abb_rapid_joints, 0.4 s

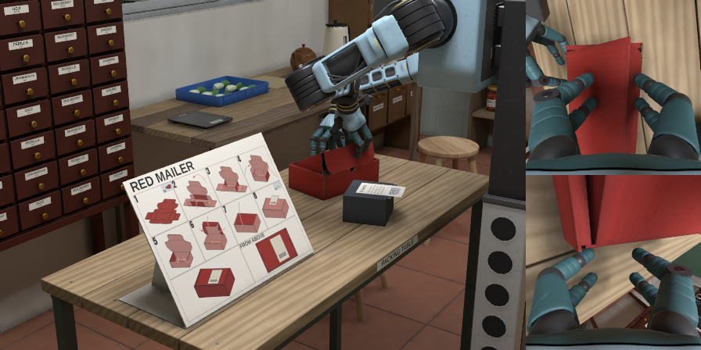R joints 41 32 -56 55 91 -64 -75, 520 -180 43, 0 56 -83, 21 81 55, 45, tips 19 -30 131, 19 31 131, -19 30 131, -19 -31 131. L joints 57 13 -91 92 55 -58 65, 391 -113 120, 9 -41 -91, -95 24 -21, 47, tips 19 32 131, 19 -31 131, -19 -30 131, -19 37 131. Torso joints 812. Base. Camera -544 1693 739, 54 -78 -33, -83 -56 -1
T_ROB_R: MoveAbsJ [40.9,32.2,-56.4,55.4,91.0,-63.6,-75.4], vmax, fine, tool0;
T_ROB_R: g_MoveTo 44.9;
T_ROB_R: Set_thumb [18.5,-30.5,131.1];
T_ROB_R: Set_index [18.6,30.6,130.7];
T_ROB_R: Set_middle [-18.6,30.3,130.6];
T_ROB_R: Set_ring [-18.6,-30.5,130.8];
T_ROB_L: MoveAbsJ [57.0,13.4,-90.9,92.5,55.3,-58.2,65.3], vmax, fine, tool0;
T_ROB_L: g_MoveTo 47.3;
T_ROB_L: Set_thumb [18.7,32.0,130.7];
T_ROB_L: Set_index [18.6,-31.5,130.9];
T_ROB_L: Set_middle [-18.6,-30.1,131.2];
T_ROB_L: Set_ring [-18.6,37.5,131.1];
Set_torso [812.5];
Set_base [0.0,0.0,0.0];

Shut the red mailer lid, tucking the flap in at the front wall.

T_ROB_R: MoveAbsJ [39.4,34.0,-56.2,58.3,91.0,-62.8,-74.1], vmax, fine, tool0;
T_ROB_R: g_MoveTo 45.1;
T_ROB_R: Set_thumb [18.6,-30.3,131.1];
T_ROB_R: Set_index [18.6,31.0,130.8];
T_ROB_R: Set_middle [-18.6,30.6,130.7];
T_ROB_R: Set_ring [-18.6,-30.9,130.9];
T_ROB_L: MoveAbsJ [57.9,12.6,-89.7,90.4,59.0,-59.2,62.3], vmax, fine, tool0;
T_ROB_L: g_MoveTo 33.9;
T_ROB_L: Set_thumb [18.7,26.8,129.7];
T_ROB_L: Set_index [18.6,-23.3,129.4];
T_ROB_L: Set_middle [-18.6,-19.9,129.1];
T_ROB_L: Set_ring [-18.6,28.5,130.0];
